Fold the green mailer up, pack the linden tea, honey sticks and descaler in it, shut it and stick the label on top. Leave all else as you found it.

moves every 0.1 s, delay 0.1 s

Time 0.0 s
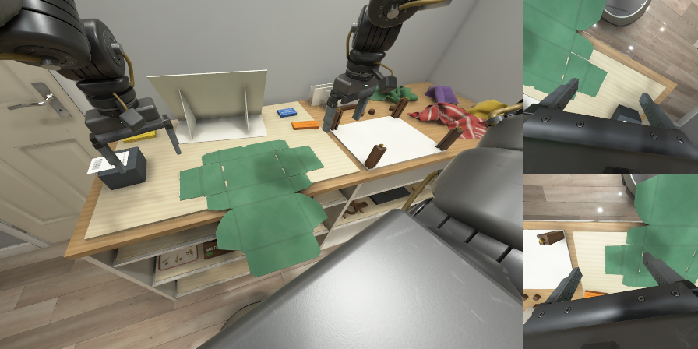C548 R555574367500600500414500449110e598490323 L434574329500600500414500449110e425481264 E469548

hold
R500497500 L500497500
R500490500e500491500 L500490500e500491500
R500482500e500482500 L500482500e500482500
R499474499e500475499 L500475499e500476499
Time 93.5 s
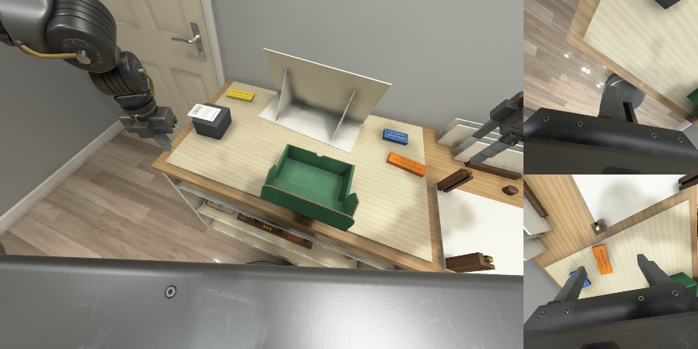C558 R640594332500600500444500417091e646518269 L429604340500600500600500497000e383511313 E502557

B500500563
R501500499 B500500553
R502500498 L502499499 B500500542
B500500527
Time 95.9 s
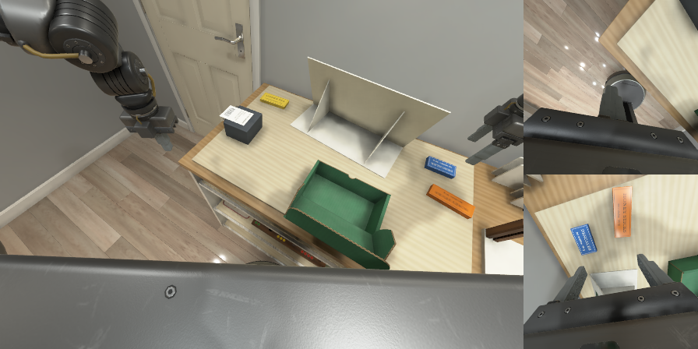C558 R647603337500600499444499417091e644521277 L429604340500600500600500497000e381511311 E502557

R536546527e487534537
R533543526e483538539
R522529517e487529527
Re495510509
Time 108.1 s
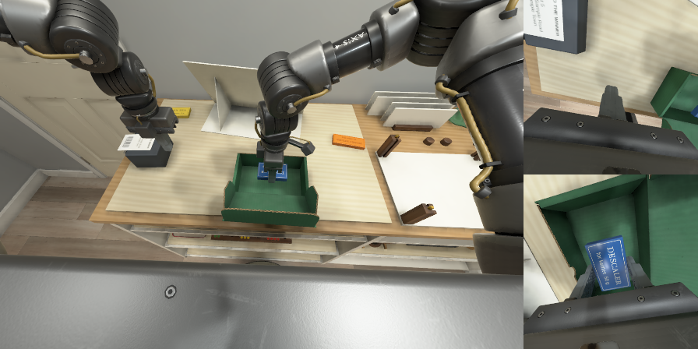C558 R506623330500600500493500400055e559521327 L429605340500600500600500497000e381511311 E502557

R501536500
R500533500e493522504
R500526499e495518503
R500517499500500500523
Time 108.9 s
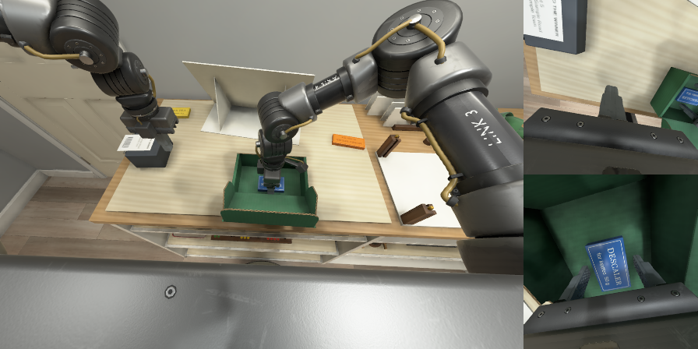C558 R505641330500600500493500400078e556536330 L429605340500600500600500497000e381511311 E502557

R500500500
hold
hold
R500473500
R501448500500500500508
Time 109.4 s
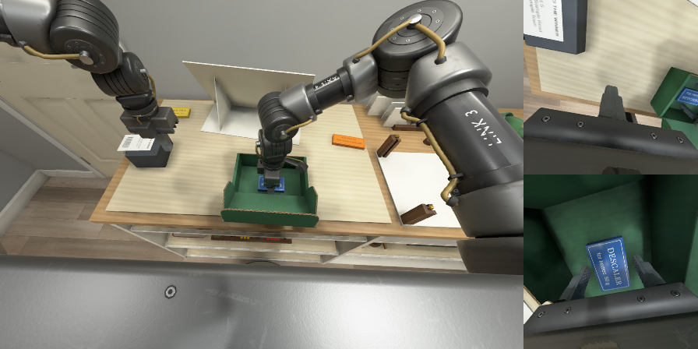C558 R506640330500600500493500400078e556534330 L429605340500600500600500497000e381511311 E502557

R507436502e516450489
R517443503500501500500e523454487
R536462508500502500500
R554479514500503500500
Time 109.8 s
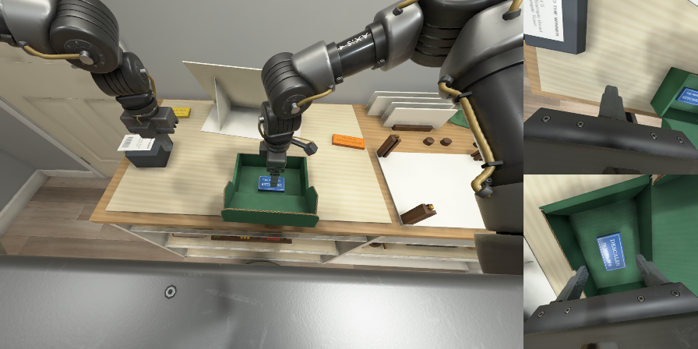C558 R509619331500600500493500400086e562519327 L429605340500600500600500497000e381511311 E502557

R564490517499504500500
R566492519499504500500e556493486
R563495522500504500500
R560498526500504499500
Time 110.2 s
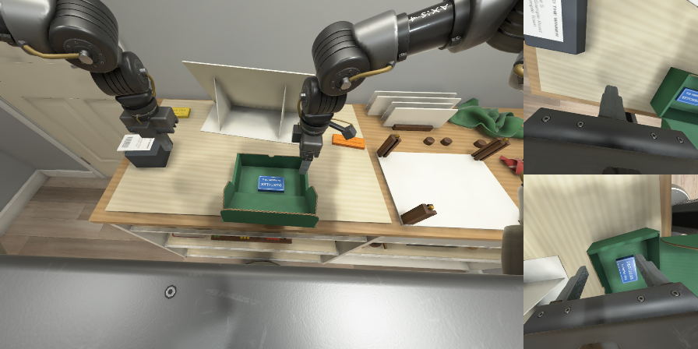C558 R535612338499600500488500401086e589513320 L429604340500600500600500497000e380511310 E502557

R556503532500503499500
R554508539500503499500
R551512543500503500500
R548513545500503500500e512520502
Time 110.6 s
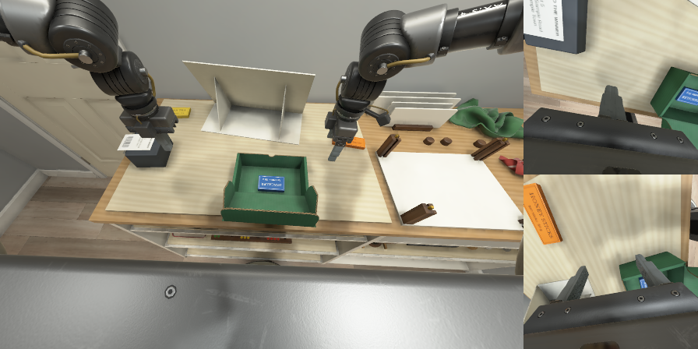C558 R558614352500600499483499401086e602518317 L429604340500600500600500497000e381511311 E502557

R546514545501502499500e507524505
R546514546501502499500e501527508
R546514546501503499500
R543513543
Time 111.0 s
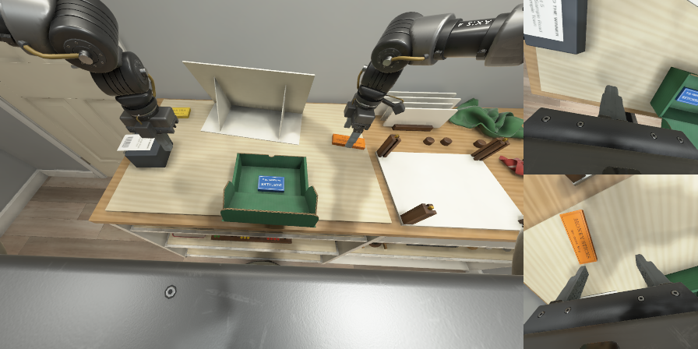C558 R574619368500600499480499402086e603525319 L429604340500600500600500497000e381511311 E502557

R527508528
hold
R499500502501501500500
hold
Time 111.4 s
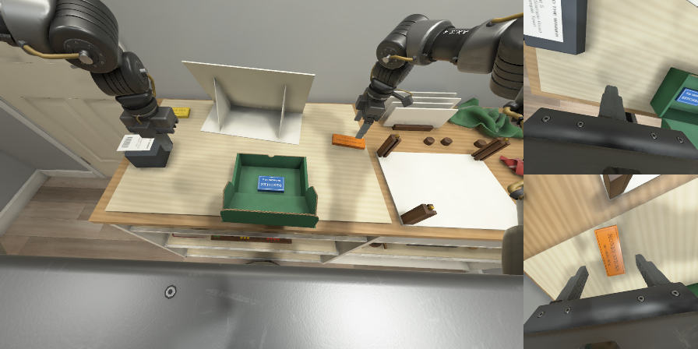C558 R587622380500600499478499402086e599531322 L429604340500600500600500497000e381511310 E502557

hold
R497515501
R494530502500501500500
R494538501e497533506
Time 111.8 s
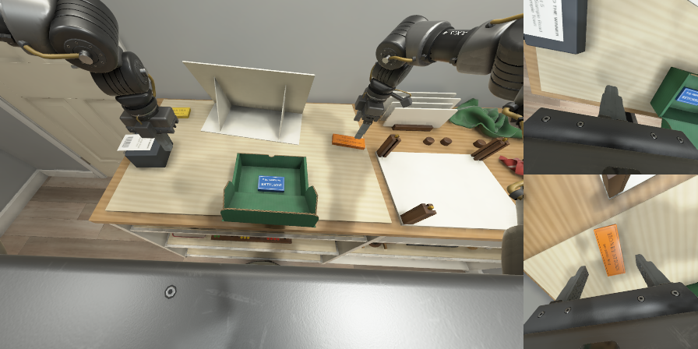C558 R586624380500600500477500403086e599533323 L429604340500600500600500497000e381511311 E502557

R497536501
R500530499
R500521499
R500510500
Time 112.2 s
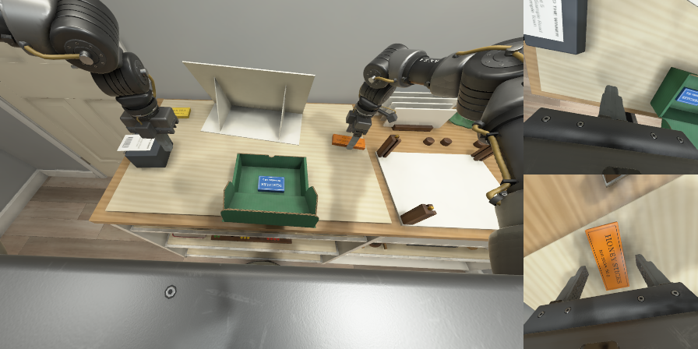C558 R584639380500600500477499403086e597545325 L429605340500600500600500497000e381511311 E502557

hold
hold
R500499500500500500497
R500499500500500500497
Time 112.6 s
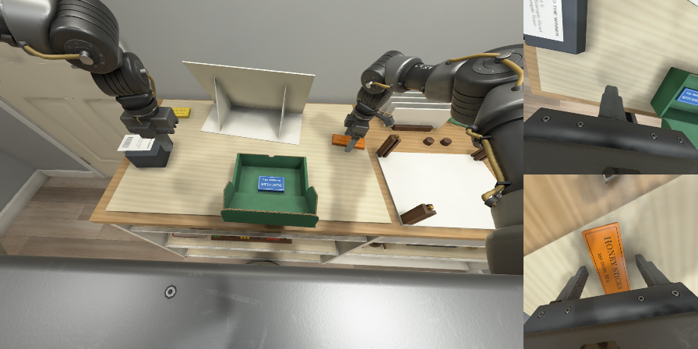C558 R584641380500600500477500403086e597547325 L429605340500600500600500497000e381511311 E502557

hold
R500500500500500500497
hold
R500500499500500500497
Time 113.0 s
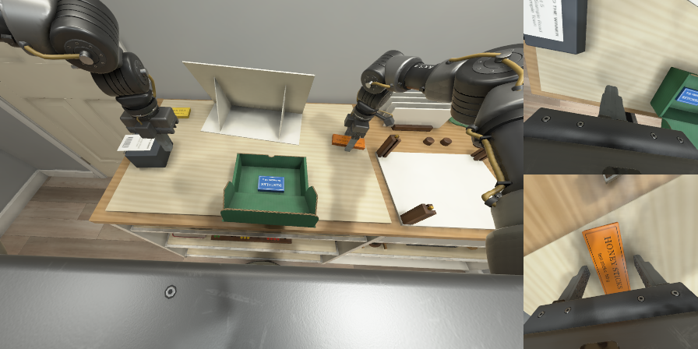C558 R584641381500600500477500403080e597546325 L429605340500600500600500497000e381511311 E502557

hold
R500500500500500500497
hold
R500500500500500500497
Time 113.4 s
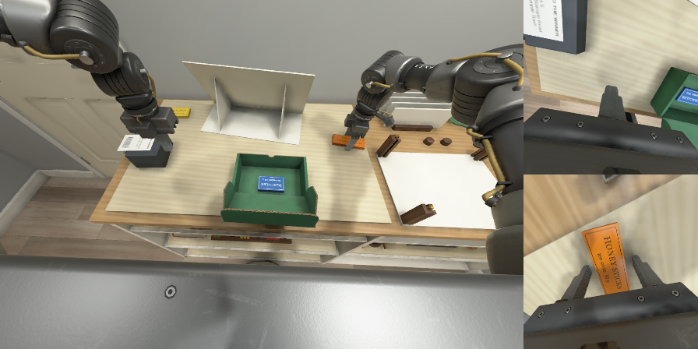C558 R584641381500600500477500403074e597547325 L429605340500600500600500497000e381511311 E502557

hold
R500500500500500500497
hold
R500500499500500500497
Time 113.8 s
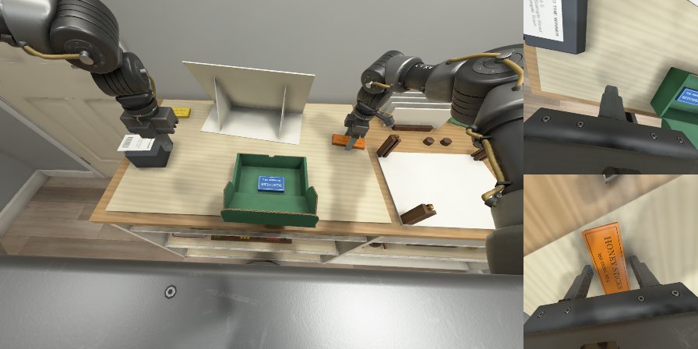C558 R584641380500600500477500403068e597546325 L429605340500600500600500497000e381511311 E502557

hold
R500499500500500500497
hold
R500500500500500500497
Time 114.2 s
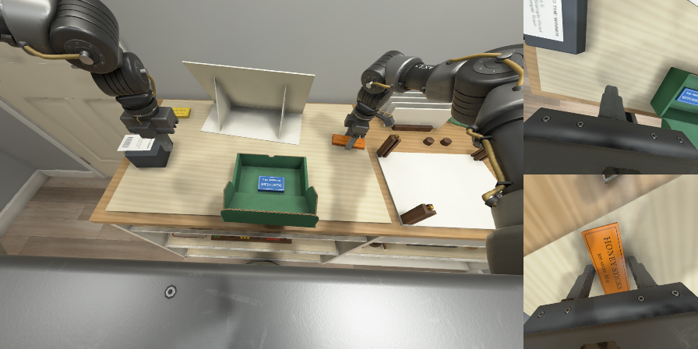C558 R584641380500600500477500403062e597546325 L429605340500600500600500497000e381511311 E502557

hold
R500500500500500500497
hold
R500500500500500500497
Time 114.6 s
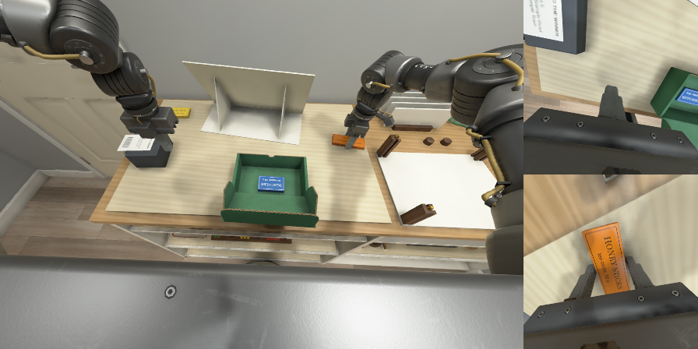C558 R584641380500600500477500403056e597547325 L429605340500600500600500497000e381511311 E502557

hold
R500500500500500500497
hold
R500500500500500500497
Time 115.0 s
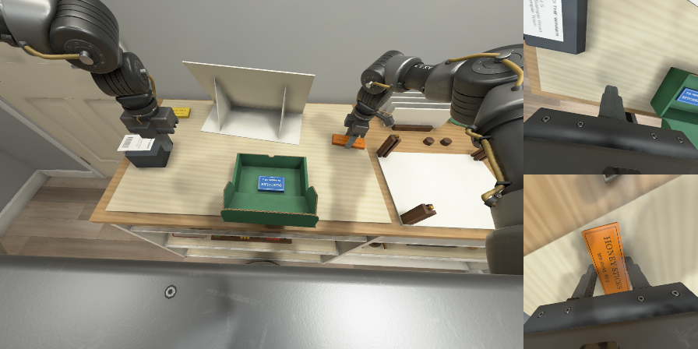C558 R584641380500600500477500403050e597547325 L429605340500600500600500497000e381511311 E502557

hold
R500500499500500500497
R500500499500500500497
R500500500500500500497
R500500500500500500497
R500500500500500500497
R500500500500500500497
R500500500500500500497
R500490500500500500497
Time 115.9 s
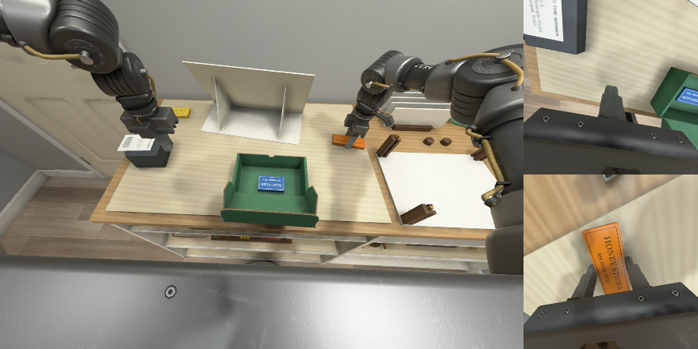C558 R584641380500600500477500403050e597547325 L429605340500600500600500497000e381511311 E502557

R500473500500500500497
R495460495501500500497
R484458487500499500497
R473465477500497500497
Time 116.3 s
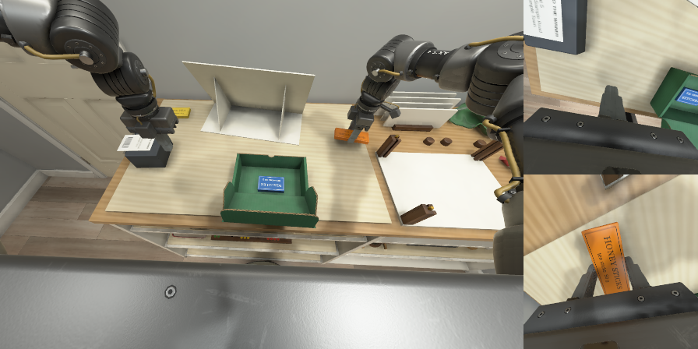C558 R582629378500600500477500403050e600538323 L429605340500600500600500497000e381511311 E502557

R461474469500495500497
R455482463499495500497e505482494
R452485462499495500497e497484498
R452484462499495500497e491479499
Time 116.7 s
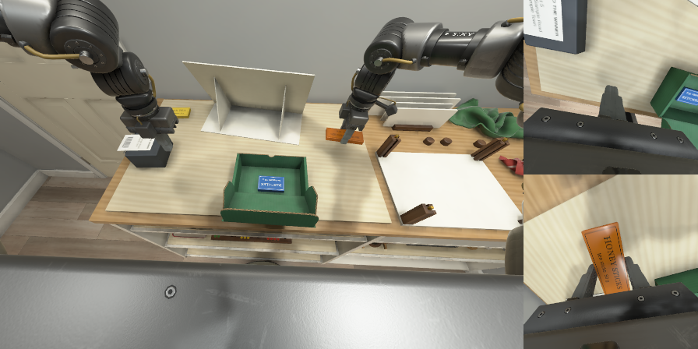C558 R568620367500600500483500402050e603531321 L429604340500600500600500497000e381511311 E502557

R451484461499495500497e485478501
R451486462499495500497e482483503
R449490464499496500497e477488506
R447494466499497500497
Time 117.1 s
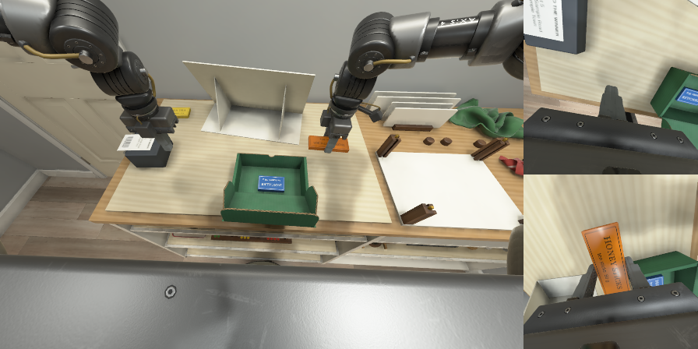C558 R548614351500600501489501401050e598523321 L429604340500600500600500497000e381511311 E502557

R445497469499497501497
R442500471499498501497
R443502473500499500497
R442504474500499500497
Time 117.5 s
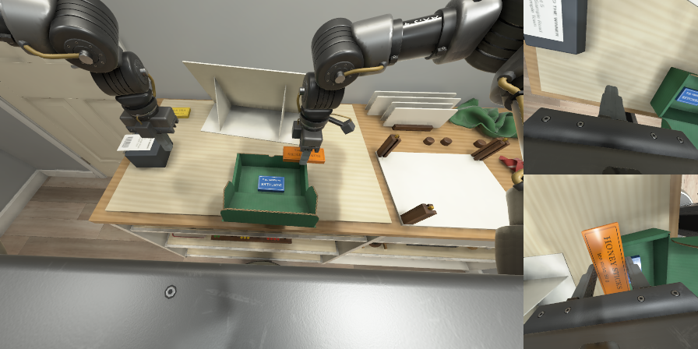C558 R526613339500600500492500400050e584522325 L429604340500600500600500497000e381511311 E502557

R442504474500499500497e446502506
R455503480499499501497e458502503
R477501490500500501497e480501501
R495500498500500501500e495500500
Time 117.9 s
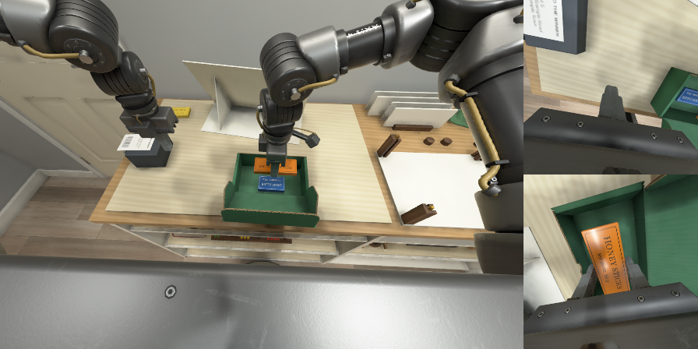C558 R506615330500600500494500400050e564523328 L429604340500600500600500497000e381511311 E502557

R502500500
hold
R500502500
R499517500
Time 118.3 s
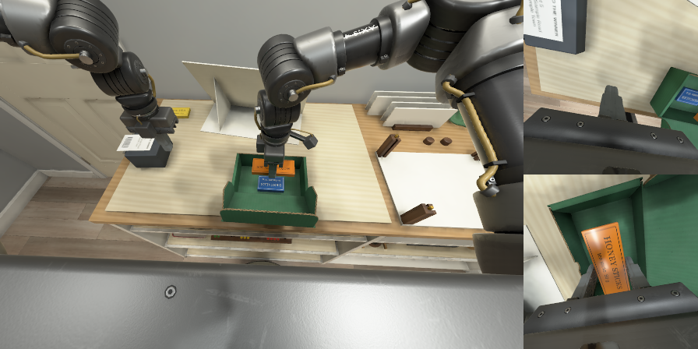C558 R505615330500600500494500400050e562523328 L429604340500600500600500497000e380511311 E502557

R500534500
R501544499
R501543500
R500534500
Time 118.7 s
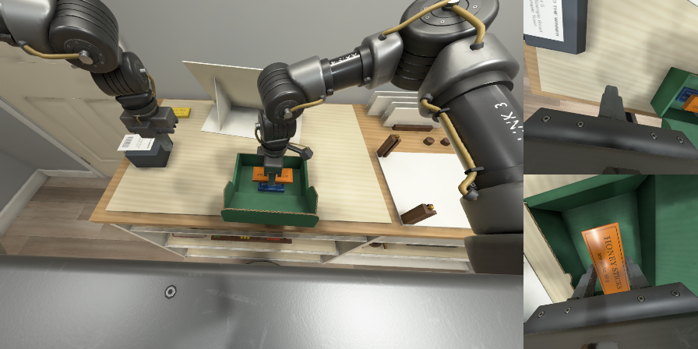C558 R505628330500600500494500400050e561532330 L429604340500600500600500497000e381511311 E502557

R500522500500500500523
R500510499
hold
hold
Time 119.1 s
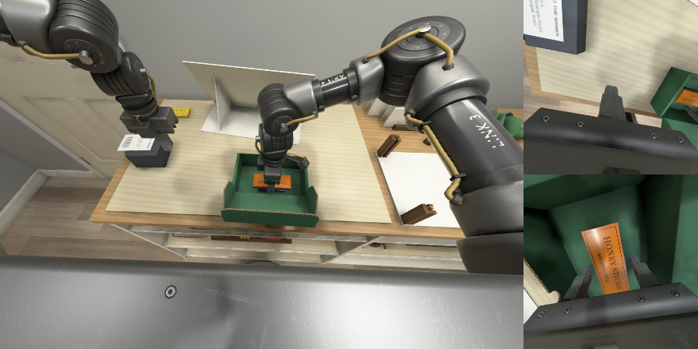C558 R505637330500600500494500400073e560540331 L429604340500600500600500497000e381511311 E502557

hold
R500500500
hold
R500500500
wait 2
R500476500e500478497 L491490505500485500540
R502453500500499500500 L481479510500471500540
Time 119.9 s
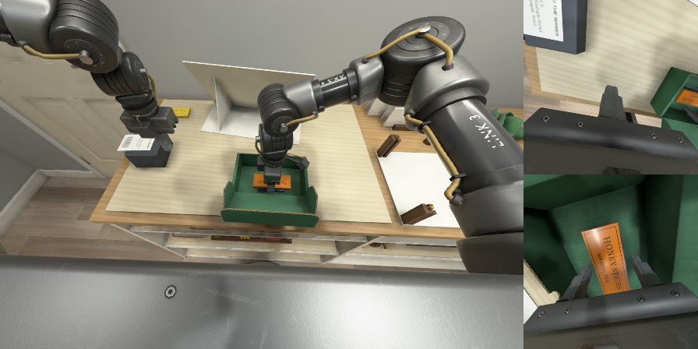C558 R505634330500600499494499400073e560538330 L428603341500600500600500503000e380511310 E502557

R511444501501493500500 L475473513500463500540
R523453500500485500500 L475473512500462500540
R537468503500475500500 L476474513500462500540
R547483505499469500500 L478474515500463501540e496488489
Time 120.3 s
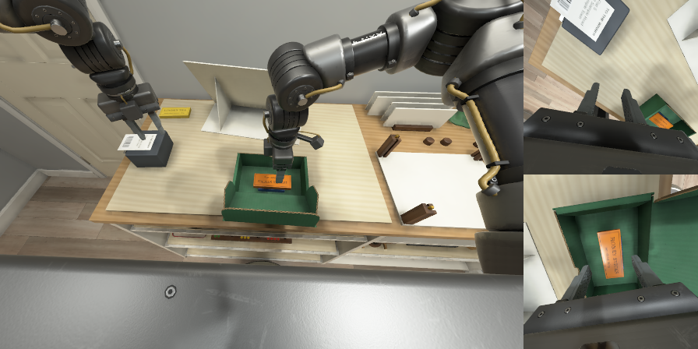C558 R512616331500600500508500400073e567525329 L419594346501600500588500548048e377509306 E502557

R552491505499466499500 L477475515500463501539e502482489
R552491505500465500500 L477474514500463501500e503482490
R551491504500465500500 L476474512500463500500e504483491
R551491504500465500500 L475473512500463500500e506483493
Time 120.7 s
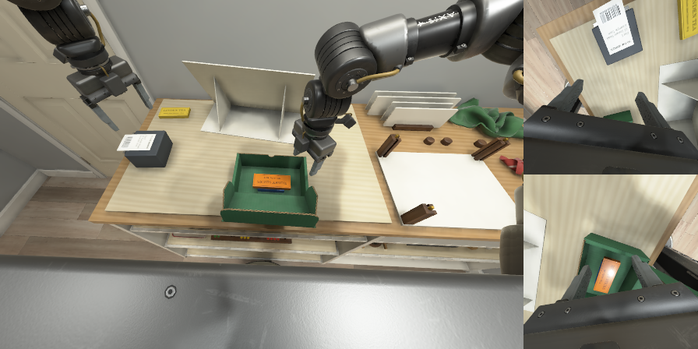C558 R532611332499600500553500415073e585519324 L409583351500600500552500585094e376503301 E502557

R551491504500465499500 L475473514500463501500e507486495
R552491505500466499500 L476474514500463501500e509487497
R552491505500466500500 L477475514500463500500e512486498
R551491505500465500500 L476474513500463500500e513487500
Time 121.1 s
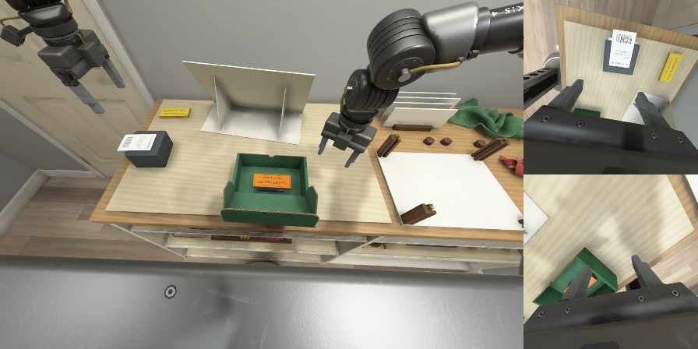C558 R553608334500600500586500449073e603515315 L399573357500600500502500600094e378497299 E502557

R552491504500465500500 L476474513500463501500e517487502
R548491504500467500500 L477476512500466501500e517489505
R531495503500479500500 L485485508500478501500e512494504
R512498502500491499500 L494494504500491500500
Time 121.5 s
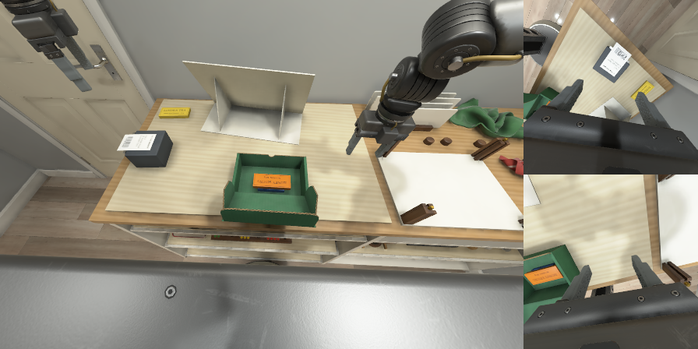C558 R573604336499600500600501493073e619514305 L390563362500600500454500589094e384492299 E502557

R500500500
L498501500500500500500
hold
hold
